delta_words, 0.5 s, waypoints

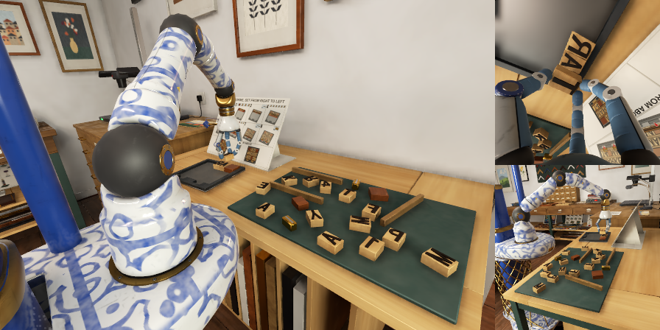R -88 293 907, 0 100 0, 67 0 74, 34, tips 0 -51 147, 11 6 148, -10 6 147. Base. Camera 372, -3 36 93, 100 7 0

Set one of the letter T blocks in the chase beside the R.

R left 69 down 16 away 51 ccw 4 close 15t500506500i498496498m502496499 B500500500
